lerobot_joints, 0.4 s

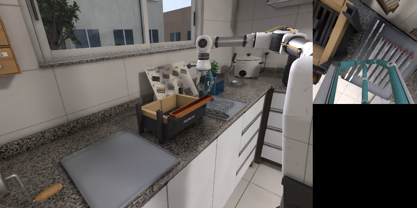R joints 110 54 -104 82 -80 91 -72, 581 -311 112, -1 0 -100, 15 -99 -1, 7, tips 0 -12 198, 8 5 197, -8 4 198. Torso joints 338. Base. Camera -21 456 421, 77 -54 -35, -59 -80 -7
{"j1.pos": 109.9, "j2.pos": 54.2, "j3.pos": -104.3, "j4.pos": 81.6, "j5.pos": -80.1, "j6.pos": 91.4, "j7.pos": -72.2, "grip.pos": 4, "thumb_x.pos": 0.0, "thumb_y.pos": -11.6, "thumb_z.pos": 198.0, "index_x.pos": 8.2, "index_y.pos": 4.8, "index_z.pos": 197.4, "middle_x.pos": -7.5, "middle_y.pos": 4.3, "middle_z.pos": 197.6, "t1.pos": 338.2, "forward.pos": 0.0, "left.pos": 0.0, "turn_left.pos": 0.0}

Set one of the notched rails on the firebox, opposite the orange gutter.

{"j1.pos": 105.5, "j2.pos": 54.9, "j3.pos": -106.6, "j4.pos": 82.8, "j5.pos": -82.2, "j6.pos": 84.9, "j7.pos": -71.7, "grip.pos": 10, "thumb_x.pos": 0.0, "thumb_y.pos": -15.6, "thumb_z.pos": 199.0, "index_x.pos": 13.2, "index_y.pos": 8.1, "index_z.pos": 199.7, "middle_x.pos": -13.5, "middle_y.pos": 7.4, "middle_z.pos": 199.9, "t1.pos": 339.6, "forward.pos": 0.0, "left.pos": -0.2, "turn_left.pos": 0.0}
